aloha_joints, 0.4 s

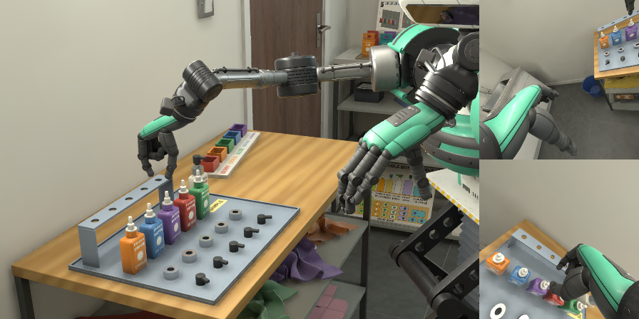R joints 92 15 -74 65 42 -94 78, 671 -99 166, 0 0 -100, 82 -57 0, 15, tips 15 26 124, 15 68 126, 7 44 74, -10 40 66, -22 39 59. L joints 1 70 47 133 80 -101 28, 369 361 276, 0 0 -100, -100 0 0, 96, tips 15 12 123, 21 -106 124, 4 -106 125, -13 -107 122, -28 -104 102. Torso joints 229. Base. Camera 689 1138 636, -14 -93 -34, -99 16 -3
[0.020, 1.218, 0.828, 2.324, 1.405, -1.761, 0.482, 1.00, 0.015, 0.012, 0.123, 0.021, -0.106, 0.124, 0.004, -0.106, 0.125, -0.013, -0.107, 0.122, -0.028, -0.104, 0.102, 1.611, 0.263, -1.287, 1.134, 0.725, -1.649, 1.359, 0.16, 0.015, 0.026, 0.124, 0.015, 0.068, 0.126, 0.007, 0.044, 0.074, -0.010, 0.040, 0.066, -0.022, 0.039, 0.059, 0.229, 0.000, 0.000, 0.000]

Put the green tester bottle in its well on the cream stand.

[0.022, 1.220, 0.829, 2.328, 1.407, -1.764, 0.488, 1.00, 0.015, 0.012, 0.123, 0.021, -0.106, 0.124, 0.004, -0.106, 0.125, -0.013, -0.107, 0.122, -0.028, -0.104, 0.102, 1.610, 0.269, -1.286, 1.143, 0.726, -1.651, 1.360, 0.16, 0.016, 0.026, 0.124, 0.015, 0.068, 0.126, 0.007, 0.044, 0.074, -0.010, 0.040, 0.065, -0.021, 0.039, 0.059, 0.229, -0.006, -0.010, 0.000]
